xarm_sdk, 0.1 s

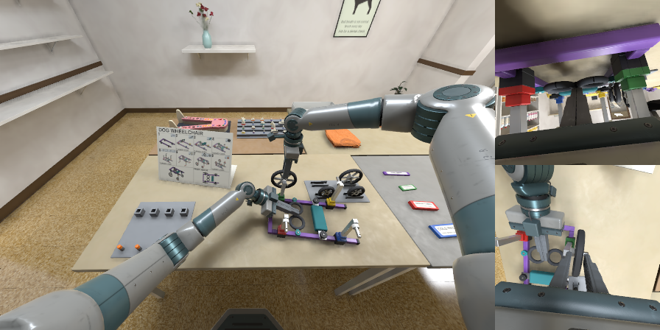R 658 -172 175, 0 0 -100, 99 -13 0, 27. L 540 -218 43, -11 -88 -46, 99 -13 0, 0. Base. Head 0 43. Camera 138 -1 710, 73 0 -68, 0 -100 0
right.set_servo_cartesian([658.2, -172.1, 175.2, -179.8, 0.2, 82.8])
right.set_gripper_position(182)
left.set_servo_cartesian([539.6, -218.1, 43.3, 179.5, 62.5, 82.2])
left.set_gripper_position(0)
base.move(0.0, 0.0, 0.0)
head.move(-0.1, 42.8)

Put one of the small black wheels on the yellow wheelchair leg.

right.set_servo_cartesian([658.6, -172.7, 199.7, -179.8, 0.1, 82.8])
left.set_servo_cartesian([540.4, -218.0, 38.3, 179.7, 61.7, 82.6])
left.set_gripper_position(33)
